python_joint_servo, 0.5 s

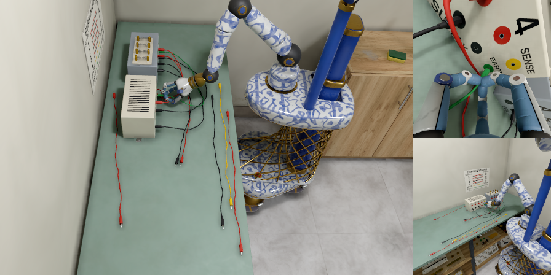R joints 3 44 23 124 19 -48 37, 622 126 42, 85 9 -53, 35 -83 43, 1, tips 0 -10 133, 5 3 130, -9 6 133. Torso joints 488. Base. Camera 438 1528 1397, -2 -65 -76, -100 -6 7
arm.servo_j([0.060, 0.765, 0.395, 2.172, 0.338, -0.840, 0.649])
arm.gripper.move(0.001)
arm.move_thumb(0.000, -0.010, 0.133)
arm.move_index(0.005, 0.003, 0.130)
arm.move_middle(-0.009, 0.006, 0.133)
torso.move(0.488)
base.move(0.000, 0.000, 0.000)

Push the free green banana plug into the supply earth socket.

arm.servo_j([0.055, 0.781, 0.388, 2.122, 0.342, -0.809, 0.635])
arm.gripper.move(0.000)
arm.move_thumb(0.000, 0.004, 0.122)
arm.move_index(-0.010, -0.006, 0.118)
arm.move_middle(0.010, -0.006, 0.116)
